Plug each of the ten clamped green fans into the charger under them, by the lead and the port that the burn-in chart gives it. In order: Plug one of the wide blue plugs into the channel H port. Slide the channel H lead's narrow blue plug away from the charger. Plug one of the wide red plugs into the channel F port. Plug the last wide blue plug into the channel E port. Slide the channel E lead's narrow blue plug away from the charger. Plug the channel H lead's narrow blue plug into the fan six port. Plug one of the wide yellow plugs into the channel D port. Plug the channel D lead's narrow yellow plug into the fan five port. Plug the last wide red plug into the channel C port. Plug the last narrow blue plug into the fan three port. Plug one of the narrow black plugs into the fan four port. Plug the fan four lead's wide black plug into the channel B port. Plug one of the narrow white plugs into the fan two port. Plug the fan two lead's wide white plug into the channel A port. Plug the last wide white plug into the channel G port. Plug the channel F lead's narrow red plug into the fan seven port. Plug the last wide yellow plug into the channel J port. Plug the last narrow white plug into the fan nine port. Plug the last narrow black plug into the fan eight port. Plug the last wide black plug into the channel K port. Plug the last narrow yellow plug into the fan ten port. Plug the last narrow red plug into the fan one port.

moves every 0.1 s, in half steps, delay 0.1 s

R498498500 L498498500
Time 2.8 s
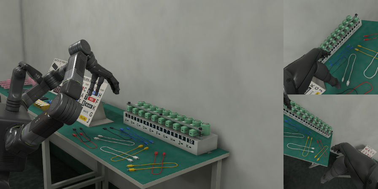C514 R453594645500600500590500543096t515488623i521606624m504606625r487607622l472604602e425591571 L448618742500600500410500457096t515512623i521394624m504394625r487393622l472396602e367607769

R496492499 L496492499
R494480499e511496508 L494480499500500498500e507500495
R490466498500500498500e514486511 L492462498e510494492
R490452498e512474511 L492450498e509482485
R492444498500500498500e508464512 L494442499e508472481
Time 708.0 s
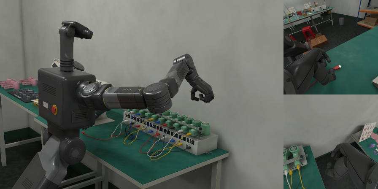C514 R566609663495596529598510481011t517529607i518566607m506544574r490540566l478539559e510584585 L412680770480591536588500548011t517471607i518435607m506457574r490460566l479461560e394599802

hold
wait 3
R497498504 L497500504
hold
hold
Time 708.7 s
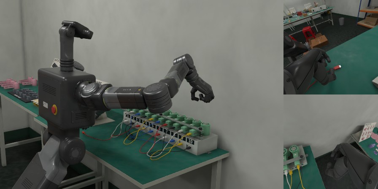C514 R566609663495596529598510481011t517529607i518566607m506544574r490540566l478539559e510584585 L412680770480591535587500548011t517471607i518435607m506457574r490460566l479461560e394599802

hold
L495510505
L494522509
L491536513
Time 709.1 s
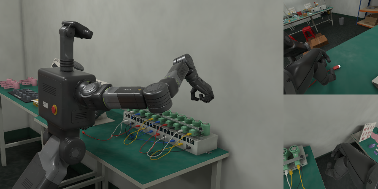C514 R566609663495596529598510481011t517529607i518566607m506544574r490540566l478539559e510583585 L412682771480591535587500548011t517471607i518435607m506457574r490460566l479461560e394599802

L493542513
L494538509
L497528506
L498518502
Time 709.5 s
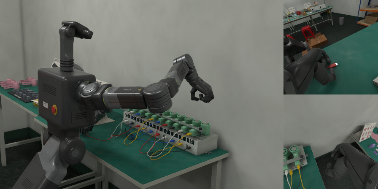C514 R566609663495596529598510481011t517529607i518566607m506544574r490540566l478539559e510583585 L411689773480591535587500549011t517471607i518435607m506457574r490460566l479461560e394603802

L498512502
L498506500500498500500
hold
hold
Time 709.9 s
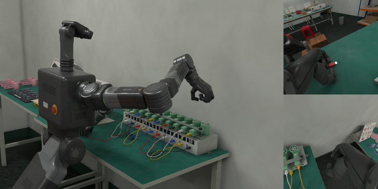C514 R566609663495596529598510481011t517529607i518566607m506544574r490540566l478539559e510583585 L411691773480591536587500549011t518471606i518435607m506457574r490460566l479461560e394604801

L498502502500500500500
hold
Lt499495500i500505500
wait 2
Li501505500
hold
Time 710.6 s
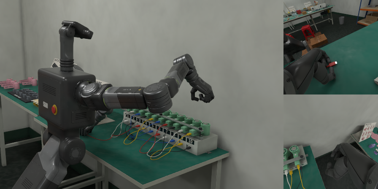C514 R566609663495596529598510481011t517529607i518566607m506544574r490540566l478539559e510583585 L411691773480591536587500549005t518467606i518439607m506457574r490460566l479461560e394604801

Lt500498501i501504501
Lt500501500i500501500
Lt500498499i500502498m500500498r500500498l500500499
Lt500495497i500505496m500500497r500500497l501500497
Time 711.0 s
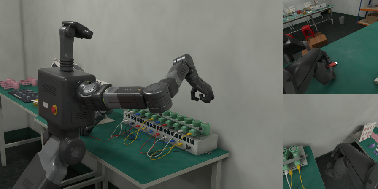C514 R566609663495596529598510481011t517529607i518566607m506544574r490540566l478539559e510583585 L411691773480591536587500549003t518467606i519442608m506457574r490460566l479461560e394604801

Li501505497m500500497
Lt500494498i501506498m500500497r500500497
Lm500500497r500500497l501500498
R496496501 Lm500500497l500500498
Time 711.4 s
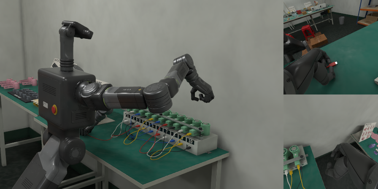C514 R566609663495596529598510481011t517529607i518566607m506544574r490540566l478539559e510583585 L411691773480591536587500549002t518466606i519442607m506457570r490460563l479461557e394604801

Lm500500497r500500497l500500498
Lm500500497r500500497l500500498
hold
L498498502m500500497r500499497l500499498
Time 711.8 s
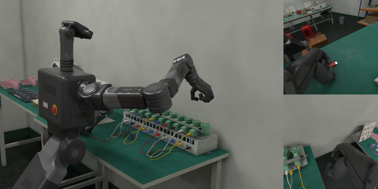C514 R566609663495596529598510481011t517529607i518566607m506544574r490540566l478539559e510583585 L411691773480591536587500549002t518466606i518442607m507457566r490460559l479461554e394604801

L498492502
L498482500
R498498502 L498474500t501496498i501504497m500499498r499499499l500499499
L498464500t500498499i500503498m500499499r499498499
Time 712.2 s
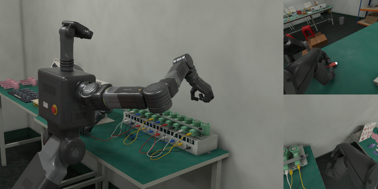C514 R566609663495596529598510481011t517529607i518566607m506544574r490540566l478539559e510583585 L411689773480591535587500549002t517466606i518442608m507457564r490459557l479460552e394604802

L498458502m500499501r500498500
L498458500r500499501l500500501
L498466502m500500502e493478503
L498480500e498486502
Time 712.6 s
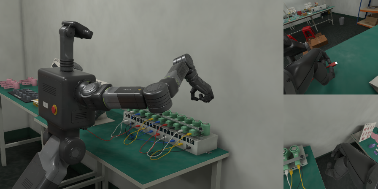C514 R566609663495596529598510481011t517529607i518566607m506544574r490540566l478539559e510583585 L411682773480591535587500549002t518466606i518442608m507455564r490457557l478459552e392600802

Le502492500
hold
hold
L502478502500502500500
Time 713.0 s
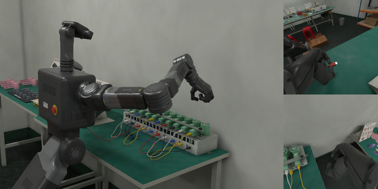C514 R566609663495596529598510481011t517529607i518566607m506544574r490540566l478539559e510584585 L411680773480591536587500549002t518466606i518442608m507456565r490458558l478459553e392598802

L507452505500506500500
L518420512500516500500
L529408518502524500500
L547416530502540500500m500500501r500501501
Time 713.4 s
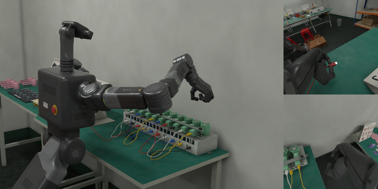C514 R566609663496596529598510481011t517529607i517566607m506544574r490540566l478539559e510584585 L413670774482591537590500543002t518466606i518442608m507456565r490458558l478459553e391594803

L562436539504552501500t501497499i501504498l501500500e539452487
Re498498498 L571462544504558503500i501505498m500500499r500500499l501500499e555448480
L575478545504560503500t501496498m500499498r500499498e555450478
L574490547504562501500e545466480
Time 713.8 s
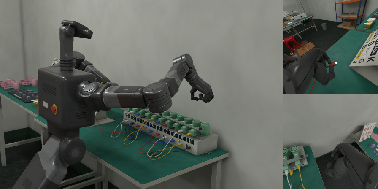C514 R566609663496596529598510481011t517529607i518566607m506544574r490540566l478539559e510583585 L426659782495591542599500511002t518466606i519442608m507456565r490458558l479459552e397584800

Re500500500 L572494547504562499500t500497499i501504498
L570498546504560499500t500496498m500500499
L570498546504560499500i501505497
L570502546502560498500t501495498i501506497l500499499
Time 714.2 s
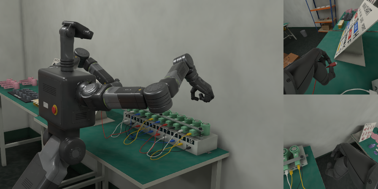C514 R566609663496596529598510481011t517529607i517566607m506544574r490540566l478539559e510583585 L441658791512590543596501471002t518466606i519442608m507455563r490458557l479459552e404578797

L574500547502562498500t501494497i501507496r500499499e496498501
L572500547503560496500e487500506
L570504546503560496500t500493497i501508496e487504506
L566512546503554496500e486510507
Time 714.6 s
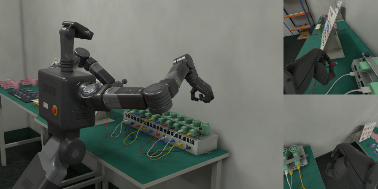C514 R566609663495596529598510481011t517529607i518566607m506544574r490540566l478539559e510583585 L458658801531589535573501432002t518466606i519442608m507455563r490457556l478458551e404578797

L559526542503546496500e485534513
L544528533501528496500e485544513
L532526525e494538509
L519520516
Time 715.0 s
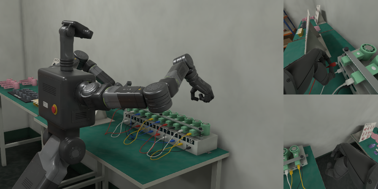C514 R566609663495596529598510481011t517529607i518566607m506544574r490540566l478539559e510583585 L468662807538588528557502418002t518466606i518443608m507455563r490457556l478458551e402582799

L512510511t501495498i501506497
L505504505t501497499i501504498l500501501
Lm500500501r500501501
L496500501500502500500t500497499m500501502r500501502l501501502
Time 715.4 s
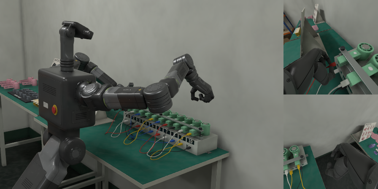C514 R566609663495596529598510481011t517529607i518566607m506544574r490540566l478539559e510583585 L470665808539588528557501418002t518466606i518443608m507455563r490457556l478458551e403585799

hold
hold
L498498500
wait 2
L498498502499496504500
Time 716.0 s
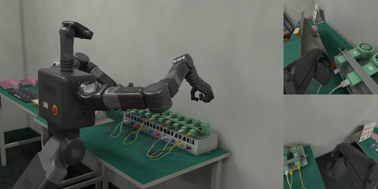C514 R566609663495596529598510481011t517529607i518566607m506544574r490540566l478539559e510583585 L470665808539588527556501417002t518466606i519443608m507456565r490458558l479459553e403586799

L500498502496494509500
L502498502495494513500
L504498503495494513500
hold
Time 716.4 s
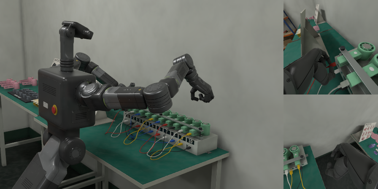C514 R566609663495596529598510481011t517529607i518566607m506544574r490540566l478539559e510583585 L470665809533590527558503419002t518466606i519443608m507456565r490458558l479459553e405585798

L502498502
L501498504
L501498504
hold
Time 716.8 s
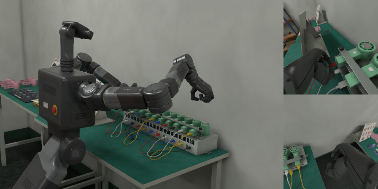C514 R566609663495596529598510481011t517529607i518566607m506544574r490540566l478539559e510583585 L471665809530592527559504420002t518466606i519443608m507456565r490458558l479459553e407585797

hold
Lt501495498i501506497m500500501
Lt501492497i501508496m500499500
L500498502t502491496i502510495m500499499r499500499l500500499
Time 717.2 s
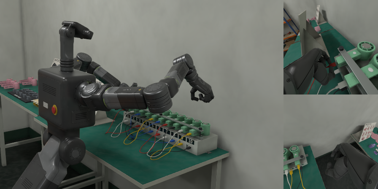C514 R566609663495596529598510481011t517529607i518566607m506544574r490540566l478539559e510583585 L471665809530592527559504420002t517466606i519443608m507456565r490458558l479459553e407585797

L502498502t502492496i502509495m500499498r499499498l500499498
L503500505i502508495m500500498
L505500505500498500500t502491495i501510494
L505500505500496500500t502489495i501511493
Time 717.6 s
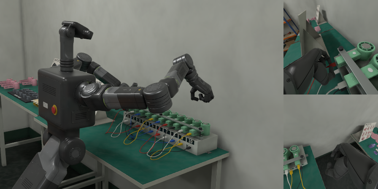C514 R566609663495596529598510481011t517529607i518566607m506544574r490540566l478539559e510583585 L472665810530592527560504420002t517466606i520443608m507455563r490457556l478458551e408586797

L507498505500496500500t502488494i502512492
L505498507t503486493i503514491
Lt503485492i503515491
hold
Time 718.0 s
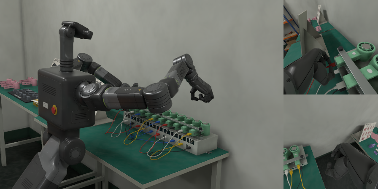C514 R566609663496596529598510481011t517529607i518566607m506544574r490540566l478539559e510584585 L472665810529592527561504421002t517466606i518443608m507455563r489457556l478458551e409586797

Li503515490
hold
hold
hold
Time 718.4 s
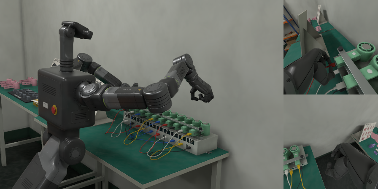C514 R566609663496596529598510481011t517529607i517566607m506544574r490540566l478539559e510584585 L472665810529592527561504421002t517466606i519443608m507455563r489457556l478458551e409586797

hold
hold
hold
hold
hold
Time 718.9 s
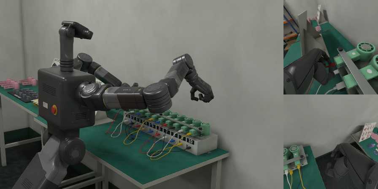C514 R566609663496596529598510481011t517529607i518566607m506544574r490540566l478539559e510584585 L472665810529592527561504421002t517465606i518443608m507455563r489457556l478458551e409586797

hold
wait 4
L503498505500498500500t505483491i504517489
Lt505479488i505520486
L506498503500494500500t505478487
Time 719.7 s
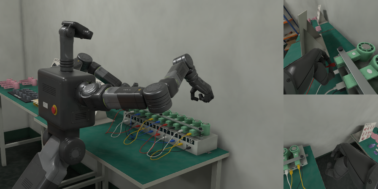C514 R566609663496596529598510481011t517529607i518566607m506544574r490540566l478539559e510584585 L472665810529592527561504421001t517465606i518443608m507455563r489457556l478458551e409586797

L507498505500492498500i505521485
L507498505500498498500
L507498507500506498500
L509498508500502500500
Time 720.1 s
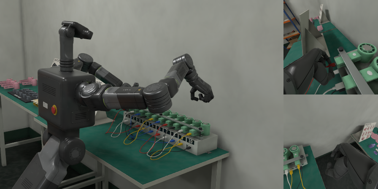C514 R566609663496596529598510481011t517529607i518566607m506544574r490540566l478539559e510584585 L472665810528592528564504423001t516465606i518443608m507455563r489457556l478458551e410586796

L511498508498494500500
hold
hold
L509498508500502498500
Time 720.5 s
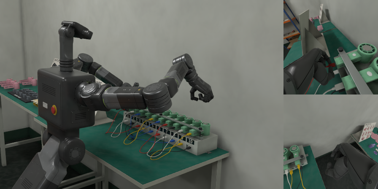C514 R565609663496596529598510481011t517529607i518566607m506544574r490540566l478539559e510583585 L472665810527592528565504424001t516465606i518443608m507455563r489457556l478458551e410586796

hold
hold
hold
L509498506
L511498506500500500500
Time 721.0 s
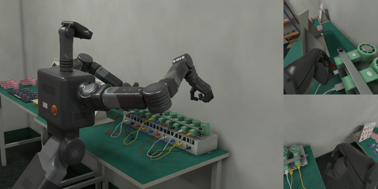C514 R565609663496596529598510481011t517529607i518566607m506544574r490540566l478539559e510584585 L472665810528592528564504424001t516465606i518442608m507455563r489457556l478458551e410586796

L511498506500496500500
L513498507500492500500
L515498509500498498500
L514498511500504498500
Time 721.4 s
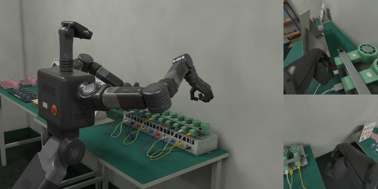C514 R565609663496596529598510481011t517529607i518566607m506544574r490540566l478539559e510583585 L473665810526592529567504426001t515465606i518442608m507455563r489457556l478458551e411587796

L514498511500502500500
L515498509500494500500t508478487i506522483
hold
hold
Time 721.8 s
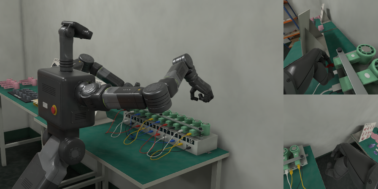C514 R565609663496596529598510481011t517529607i518566607m506544574r490540566l478539559e510584585 L474665811526592529567504426001t516465606i518442609m507455563r489457556l478458551e412587795

hold
L505498505500502498500
hold
hold
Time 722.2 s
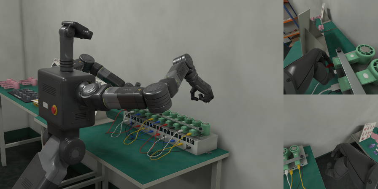C514 R566609663496596529598510481011t517529607i518566607m506544574r490540566l478539559e510583585 L474665811527592529567504426002t517465606i518442609m507455563r489457556l478458551e412587795

L500498502t505483490i504517488
L496498499t501494497i501507496
L496498497500498500500t500501500i500499500
L494498497
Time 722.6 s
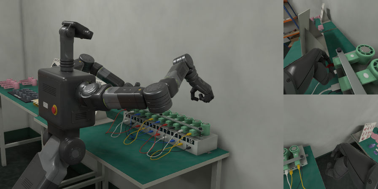C514 R566609663495596529598510481011t517529607i518566607m506544574r490540566l478539559e510584585 L474665811527592529567504426002t517465606i518442609m507455563r489457556l478458551e412587796

L489500492496504501500t500503500i500498500
L480502486491510502500t500503501i500498500
L477502483489512502500t500506500i499493499m500500502r500501501l500501501
L476502485491510502500t500504500i499493499m500501506r500500503
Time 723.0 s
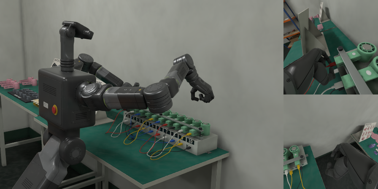C514 R566609663495596529598510481011t517529607i518566607m506544574r490540566l478539559e510584585 L472665809527593525564502424006t517468607i518439609m507455563r490457556l478458551e410587796

L485500491494506501500i499496499r500502506l501502505
L493500496m500500506r500501504l500501503
Lm500500506r501503504l501502506
Li500501500r500501505l500501504
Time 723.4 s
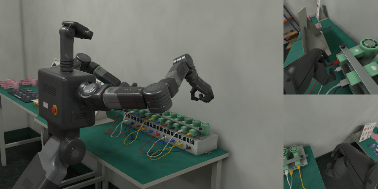C514 R566609663495596529598510481011t517529607i518566607m506544574r490540566l478539559e510584585 L470666807527594521562500421012t517472606i517434608m507456570r490459561l478460555e406586798

Lr500501503l501501504
Lr500500502
Lr500500501
L496498501
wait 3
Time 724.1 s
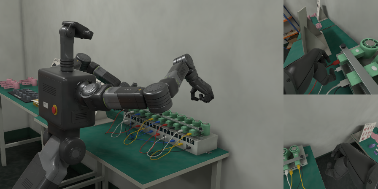C514 R566609663495596529598510481011t517529607i518566607m506544574r490540566l478539559e510584585 L470666807527594521562500421012t517472606i517435608m507456574r490460566l479461559e406586798

L491480496
L483456493500502500500
L475426491500508500500
L473406495498514500500e444444507
L471392500496518499500e432436505
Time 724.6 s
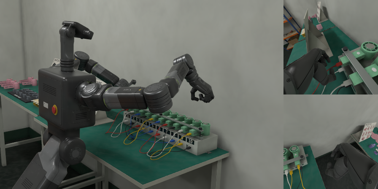C514 R566609663495596529598510481011t517529607i518566607m506544574r490540566l478539559e510584585 L468659806528594521560500420012t517472606i517435608m507456574r490460566l479461559e402582798

L475390505496520501500e430444503
L476390508496522501500e429454500
L476392508496524501500e427460498
L473392511496524501500
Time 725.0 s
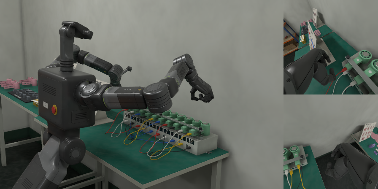C514 R566609663495596529598510481011t517529607i518566607m506544574r490540566l478539559e510584585 L463638806530594515549498413012t517472606i517435608m507456574r490460566l479461559e389571799

L468394516496526501500
L458406528496528501500
L447420543494532501500
L433440560494536501500
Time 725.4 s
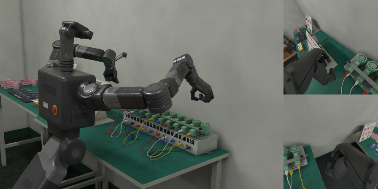C514 R566609663495596529598510481011t517529607i518566607m506544574r490540566l478539559e510584585 L457618809531595506533496406012t517472606i517435608m507456574r490460566l479461559e374566798

L425464571493536503500
L421484580495536503500
L426494577495534503500
L436498567498528502500
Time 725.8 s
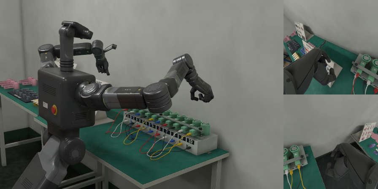C514 R565609663495596529598510481011t517529607i518566607m506544574r490540566l478539559e510584585 L444610821530595495510491401012t517472606i517435608m507456574r490460566l479461559e353574797

L454498548500520502500e455528489
L475500526500512500500e479512494
Le491500496
hold
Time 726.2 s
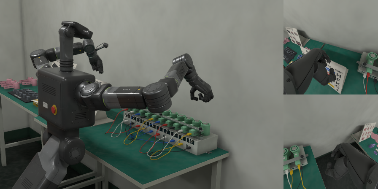C514 R565609663496596529598510481011t517529607i518566607m506544574r490540566l478539559e510583585 L434610831528595489495490401012t517472606i517435608m507456574r490460566l479461559e344581795

hold
hold
L500498500
hold
hold
